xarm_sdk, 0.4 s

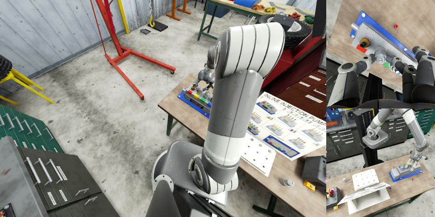R 596 99 182, 0 0 -100, 23 -97 0, 24, tips 0 -25 175, 30 94 176, 0 23 177, -30 95 176. Base. Camera 1 180 820, 46 17 -87, 35 -94 0
arm.set_servo_cartesian([596.0, 98.7, 182.3, 179.8, 0.2, 13.2])
arm.set_gripper_position(137)
arm.move_thumb(0.0, -24.9, 174.9)
arm.move_index(30.3, 94.1, 176.2)
arm.move_middle(0.0, 22.9, 177.5)
arm.move_ring(-30.3, 95.2, 175.9)
base.move(0.0, 0.0, 0.0)

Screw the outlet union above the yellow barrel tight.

arm.set_servo_cartesian([596.1, 98.8, 183.9, 179.9, 0.2, 13.7])
arm.set_gripper_position(182)
arm.move_thumb(0.0, -29.1, 175.3)
arm.move_index(30.3, 94.1, 176.1)
arm.move_middle(0.0, 27.2, 177.5)
arm.move_ring(-30.3, 94.9, 176.0)
base.move(0.1, 0.0, 0.0)
